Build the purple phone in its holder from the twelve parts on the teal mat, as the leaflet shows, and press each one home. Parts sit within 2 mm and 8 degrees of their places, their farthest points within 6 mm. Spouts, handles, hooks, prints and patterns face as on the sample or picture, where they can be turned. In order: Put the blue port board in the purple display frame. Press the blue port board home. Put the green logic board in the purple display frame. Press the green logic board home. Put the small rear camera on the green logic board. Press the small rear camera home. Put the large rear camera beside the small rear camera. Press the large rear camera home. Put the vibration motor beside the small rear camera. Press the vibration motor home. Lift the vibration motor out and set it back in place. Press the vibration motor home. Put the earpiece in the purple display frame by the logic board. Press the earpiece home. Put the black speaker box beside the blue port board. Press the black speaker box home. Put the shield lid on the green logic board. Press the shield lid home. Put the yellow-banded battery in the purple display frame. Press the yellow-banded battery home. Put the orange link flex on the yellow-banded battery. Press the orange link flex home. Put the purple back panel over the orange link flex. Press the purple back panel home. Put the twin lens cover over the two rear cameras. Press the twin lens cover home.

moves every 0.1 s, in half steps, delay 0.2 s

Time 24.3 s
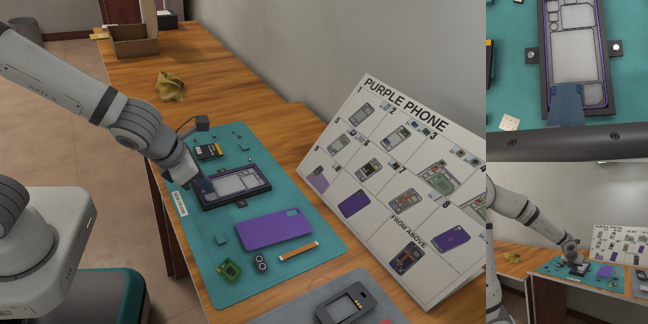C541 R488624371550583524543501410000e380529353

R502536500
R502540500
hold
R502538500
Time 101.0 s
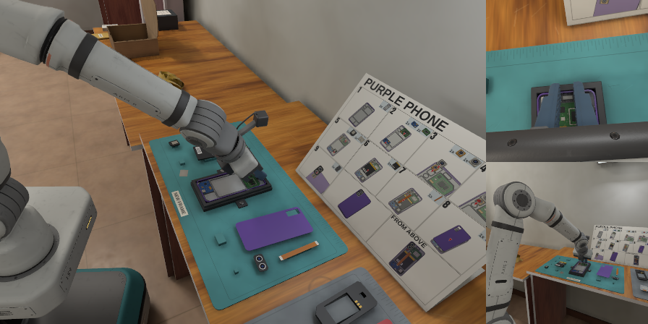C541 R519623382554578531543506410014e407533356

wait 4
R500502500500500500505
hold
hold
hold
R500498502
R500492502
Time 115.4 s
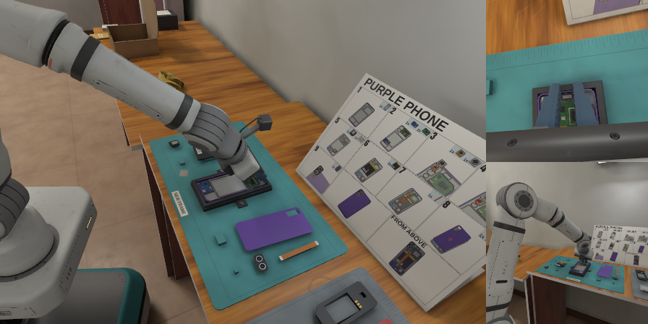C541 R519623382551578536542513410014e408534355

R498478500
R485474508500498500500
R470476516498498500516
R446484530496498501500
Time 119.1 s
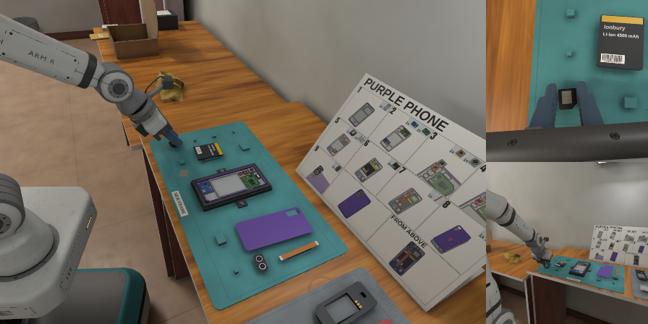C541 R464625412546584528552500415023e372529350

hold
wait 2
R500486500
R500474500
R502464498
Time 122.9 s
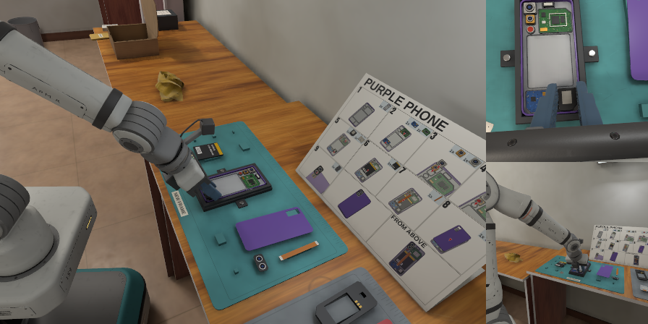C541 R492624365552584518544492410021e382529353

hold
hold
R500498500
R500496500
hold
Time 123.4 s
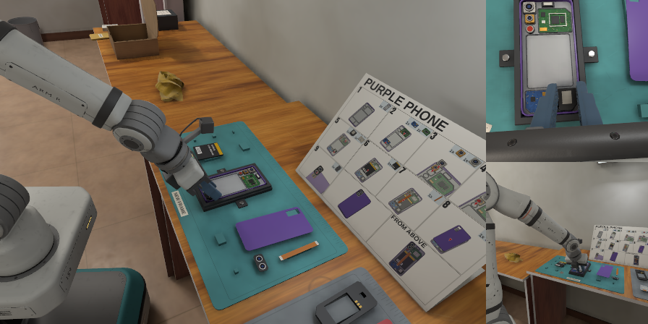C541 R492624365553583516543490411021e382529353

hold
hold
R500494500
R500488500
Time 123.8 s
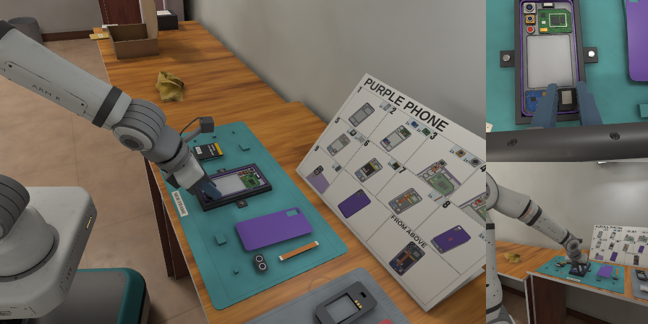C541 R492623365553583516544490411021e381529353

R500474500
R500460500502500502500
R500444500
R500438500502500502500
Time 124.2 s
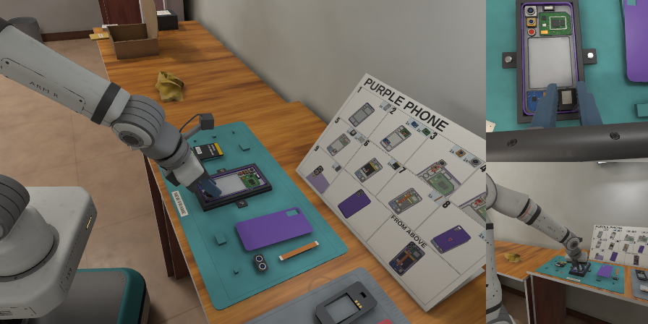C541 R492620365553583516544490411021e380529353

R500440500504502501500
R502448500
R500462500
R500480500
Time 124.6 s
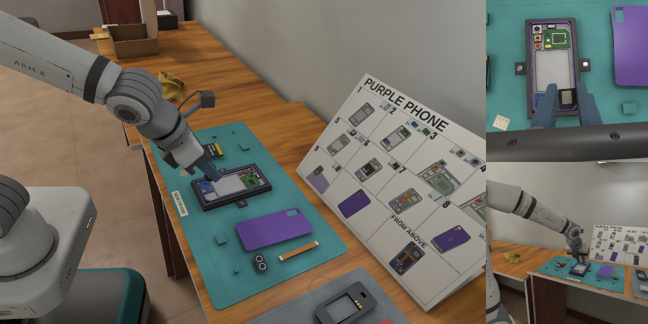C541 R492608365552584518543493410021e375529353

R500498500
R500514500
R500532500
R500548500
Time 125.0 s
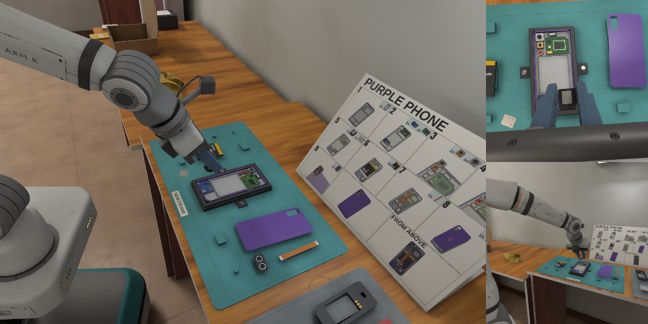C541 R492603365552584518543493410021e373529353

R500558500
R500560500
R500552498
R500540498
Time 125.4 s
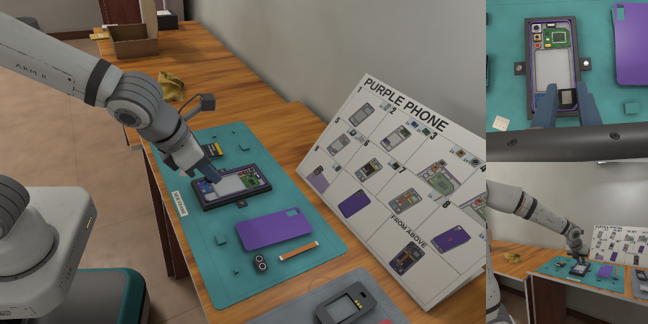C541 R492612365552584518543493410021e377529353

R500524500
R498514500
hold
hold
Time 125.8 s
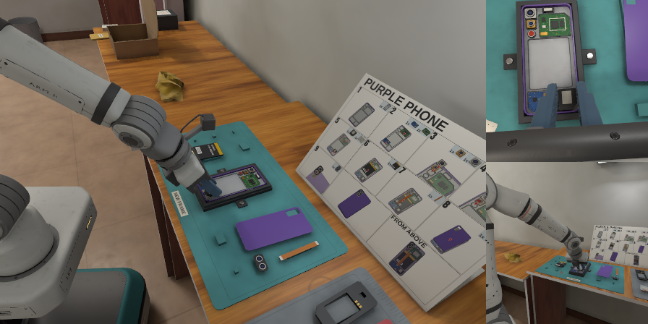C541 R492621365552584518543493410021e381529353

hold
R500504500
R500508500502500502500
hold
R500504500
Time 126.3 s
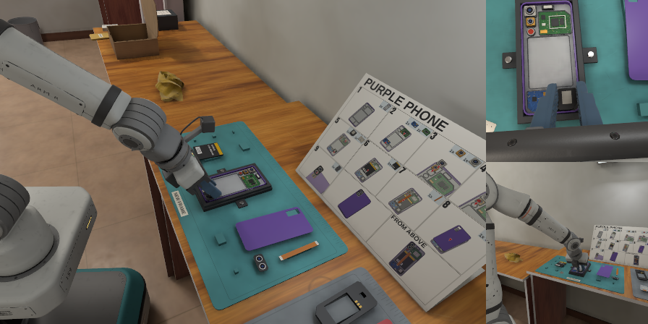C541 R492622365552584518543493410021e381529353

hold
hold
R500502500
hold
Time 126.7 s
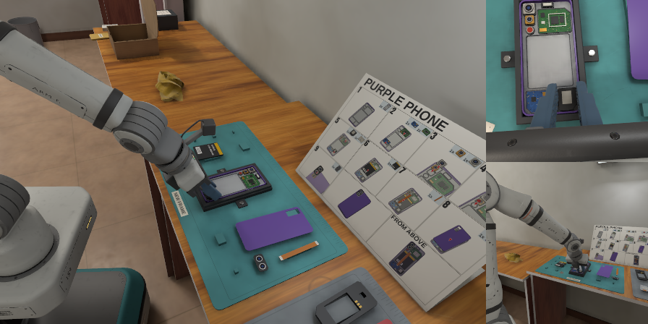C541 R492623365551584519543494410021e382529353

hold
R500502500500500500505
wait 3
R500498500
R500494500
R500490500
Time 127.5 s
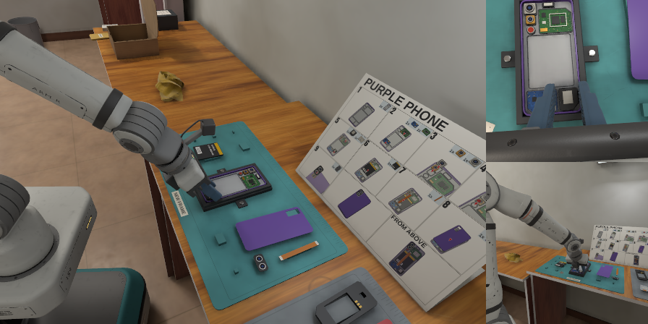C541 R492623365551584519543494410026e382529353

R500490500
R500494500502500502497
R500500498509500505500
R500500498511500504500
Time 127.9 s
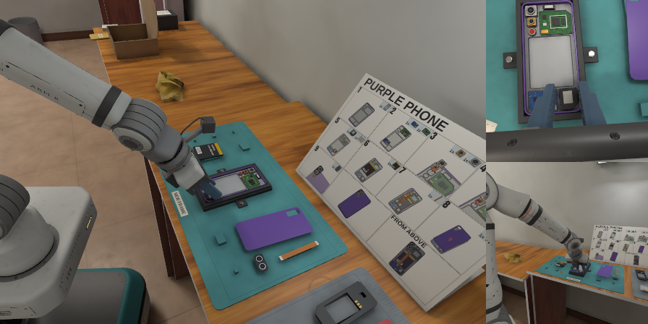C541 R492622365551584519543494410026e381529353

R502500498507500503500
R500500500
hold
R500500500500500500497
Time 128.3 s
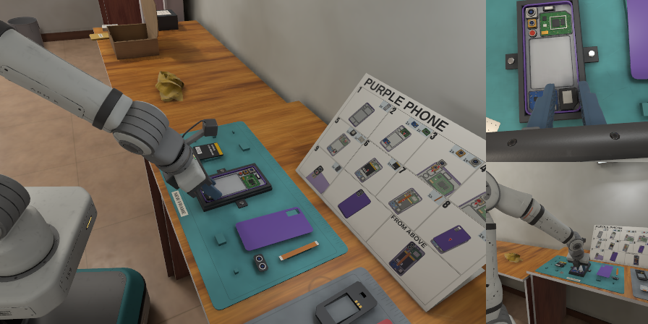C541 R492622365549584524543500410026e382529353

R500498500
R500498500500500500497
hold
R500500500500500500497
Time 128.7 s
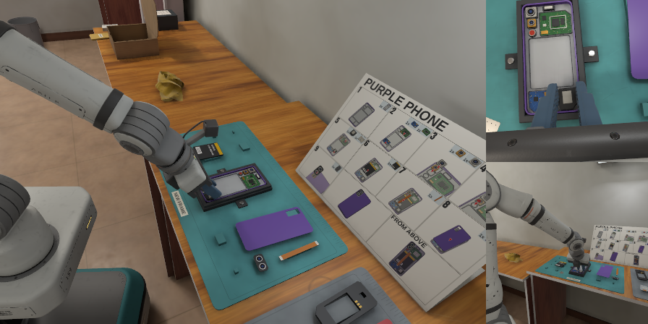C541 R492622365549584524543501410020e383529353

hold
R500500500500500500497
hold
R500500500500500500497
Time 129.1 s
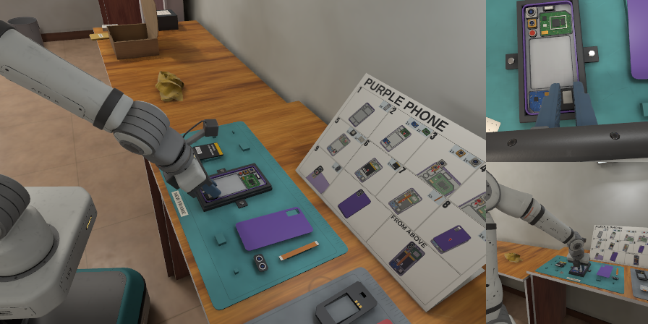C541 R492622365549584524543501410014e383529353

hold
R500500500500500500497
R500502500
R500508500500500500506
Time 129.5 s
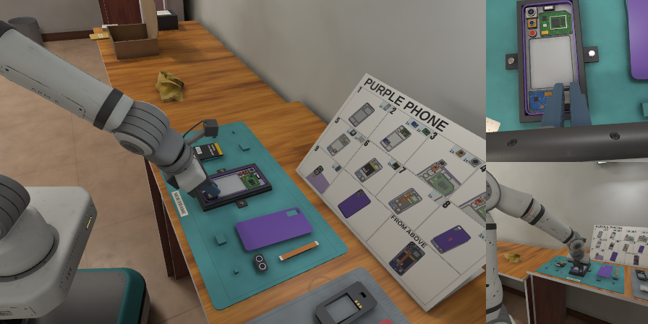C541 R492622365549584524543501410006e383529353

R500512500
R500516500
R500520500
R500530500
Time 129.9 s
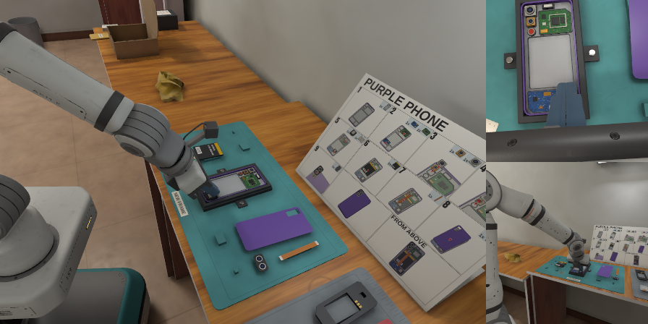C541 R492623365549584524543501410002e383529353

R500536500
R500538500
R500540500
hold
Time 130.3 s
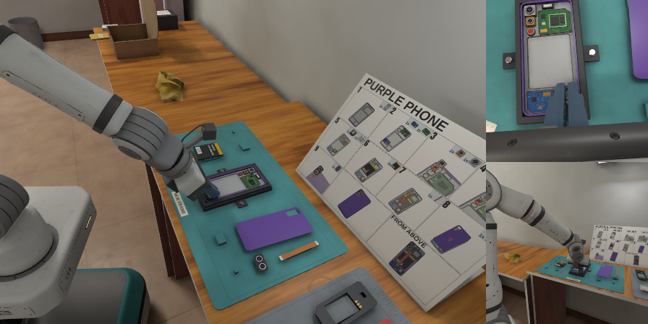C541 R492624365551583524543500410002e384529353

R500532500
R500520500
R500508500
R498496498
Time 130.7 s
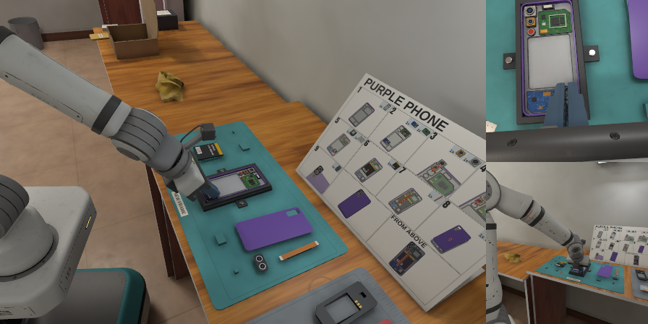C541 R492624365551582525543500410002e384529353

R498488498
R500484500
R500488502500500500500
hold
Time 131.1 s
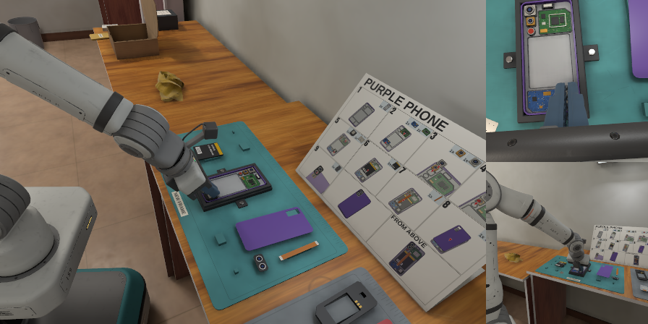C541 R492622365549584524543501410002e383529353

hold
hold
R498494502500502500500
R493486509500504502500
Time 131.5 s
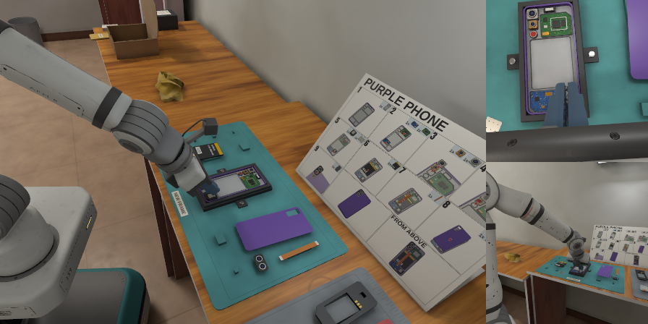C541 R492621365549584524543501410002e382529353

R482486527499510504500
R472492543497516508506
R462496556496522513500
R456498561496524513500
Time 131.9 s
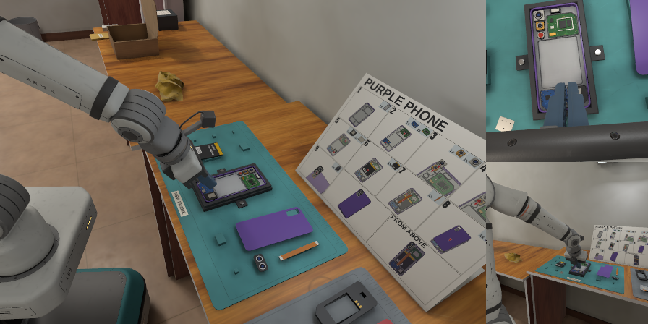C541 R489619369548585521538501408002e379529353

R456500561496524513500
R462504556497522510500
R474514540499518508500
R483522523501510506500
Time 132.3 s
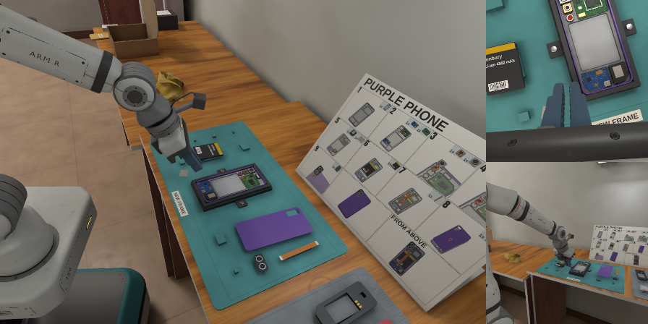C541 R481618381543590509522500402006e375529353

R491524509501504504500
R496520503
R500510500
hold
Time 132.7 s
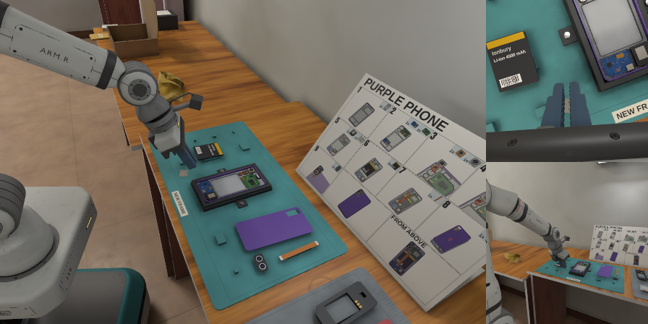C541 R477623385540591506515500401006e376529353

hold
R500508500
R498516500
R498520500
R500518500
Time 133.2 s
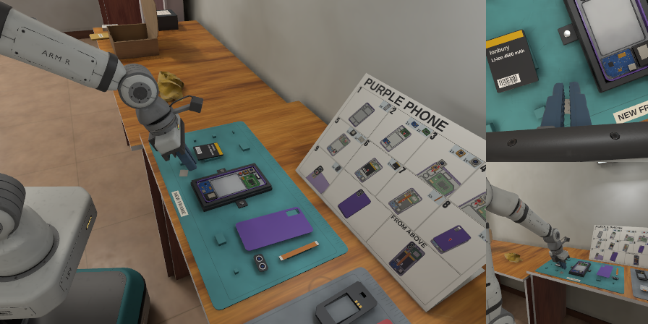C541 R477624385540591506515500401006e377529353

R500512500
R500506500
R496502501500496500500
R490502499500492500500
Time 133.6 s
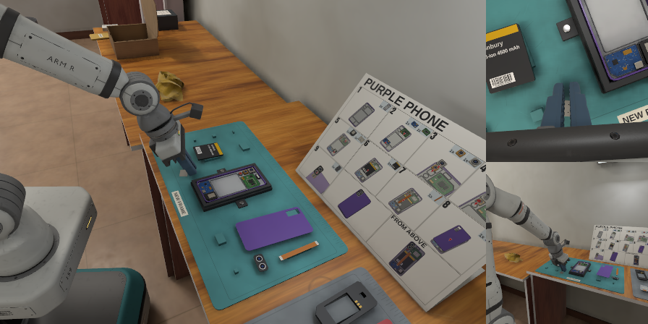C541 R477628385540591506515500401006e379529354

R486502500500482500500
R486502500500474500500
R488502502500470500500
R484502500500472500500
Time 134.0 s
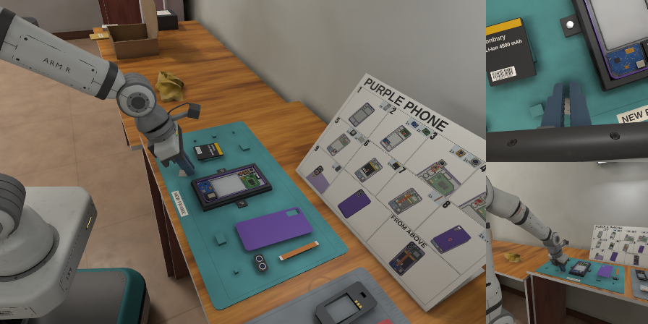C541 R476628385540591509522500402006e377529353

R475502494500482502500
R466502487
R461502483
R463502483
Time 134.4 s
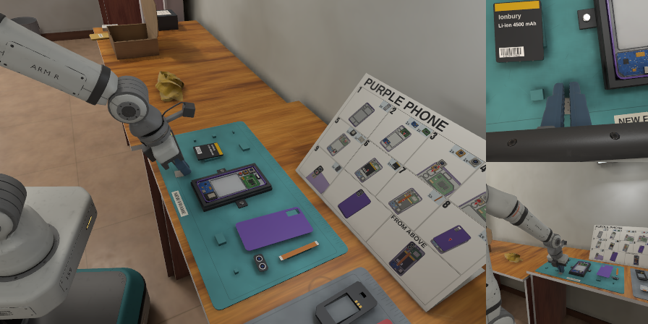C541 R473628385538591517540501408006e374529352

R474502488
R485500494
R493494497
R500486500500500498525
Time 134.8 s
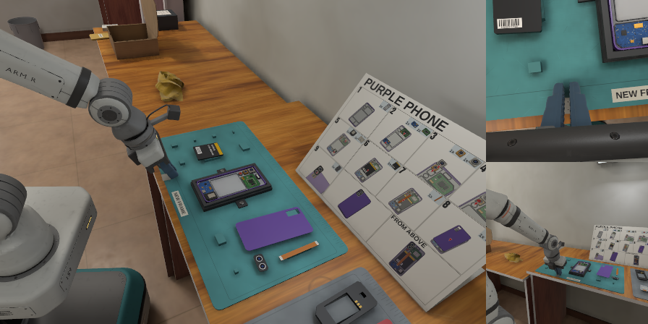C541 R466628382537591517540501408006e366529350

R495484497503500492500
R485484494506500485500
R480486491507500481500
R482488490507500481500
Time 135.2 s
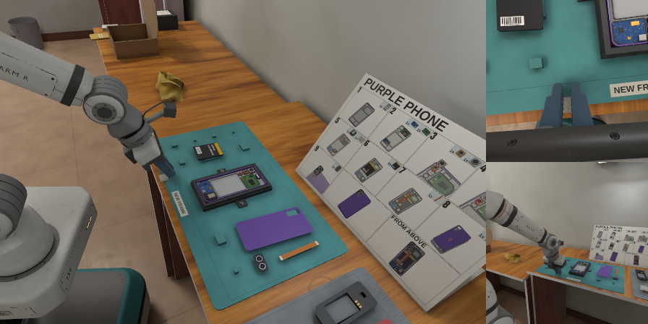C541 R464626382539590518540500408013e363530349

R489492494
hold
R500502500500500500500
hold
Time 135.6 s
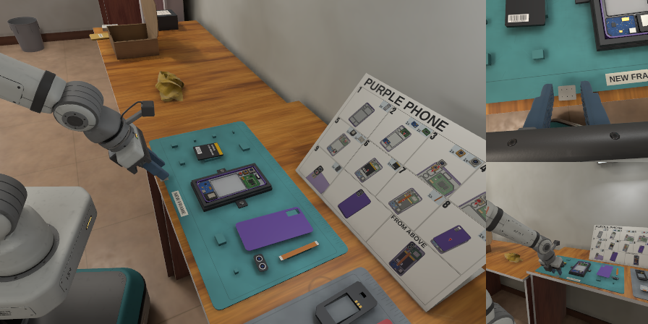C541 R461624380550584522540500408031e352532347

hold
R500508500
R498516500
R498520500
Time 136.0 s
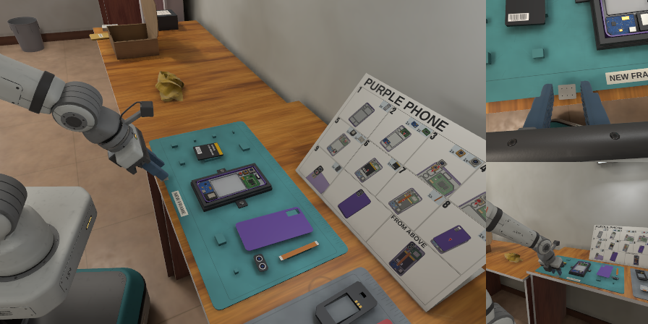C541 R461624380550584522540500408031e352532347

R498518500
R500512500502500500500
hold
R500500500
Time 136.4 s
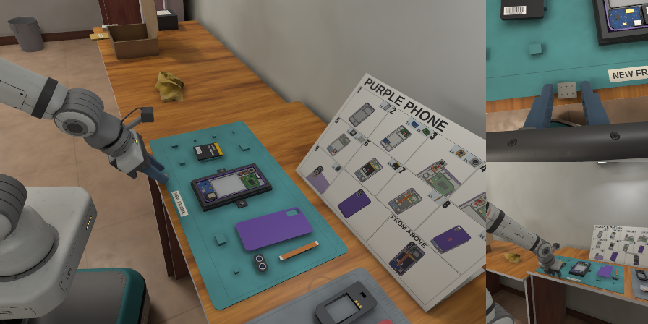C541 R460628380550584522540500408031e354531347

hold
R500500500500500500497
R500500500500500500496
hold
R500500500500500500497
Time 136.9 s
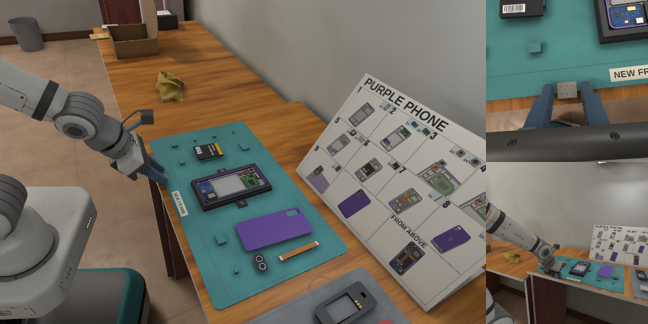C541 R460628380550584522540501408031e355531348

hold
R500500500500500500497
hold
hold
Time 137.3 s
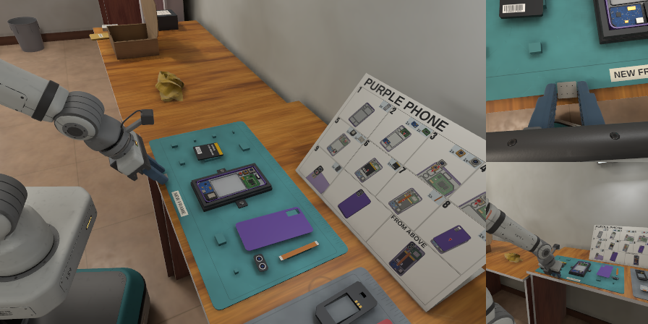C541 R460628380550584522540501408024e355531348

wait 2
R500486500
R500470500
R500458500
R506454499
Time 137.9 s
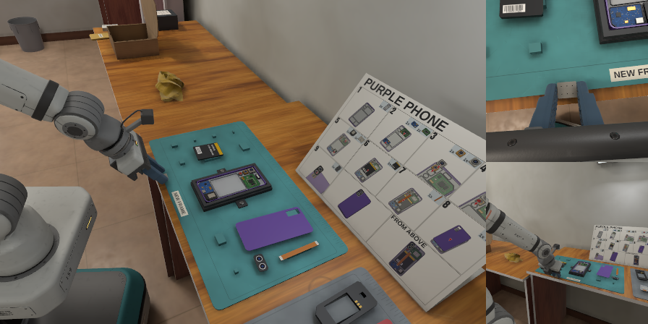C541 R460627380550584522540501408022e354531347

R524462499
R546478497
R572492496
R588498493500498500500
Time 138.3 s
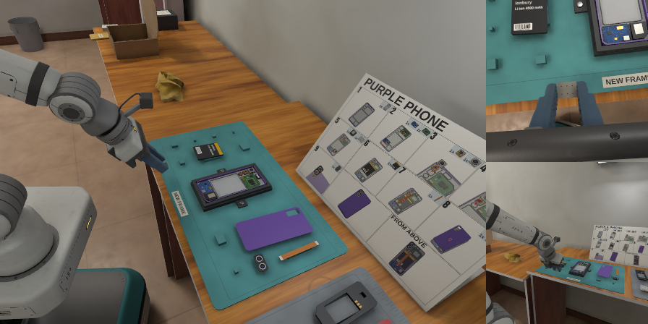C541 R462618380550584522540501408022e351532347

R596502492
R598502492
R598500492500498498500
R598500492
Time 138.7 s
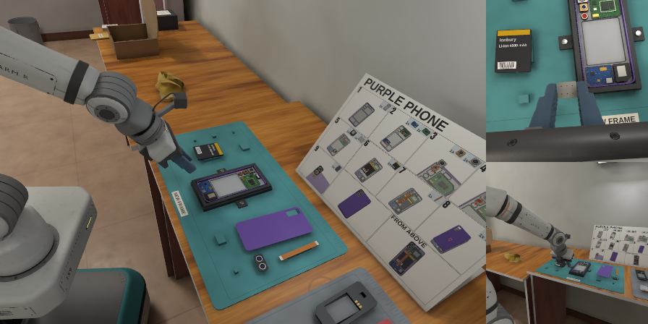C541 R480617379549584523541501409022e368529352

R596500492500498500500
R592502493
R576508493
R552514496
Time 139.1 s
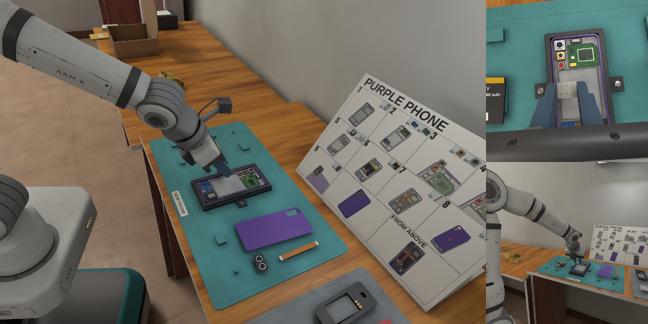C541 R501617377549584524543501410022e389529354

R526514498
R508514499
R500508500500498498500
hold
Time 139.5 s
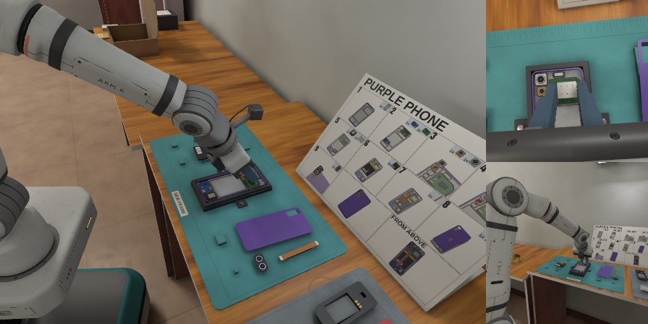C541 R513620376549584524543501410022e401532355

hold
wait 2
R500504500
R500508500500502502500
R500510500
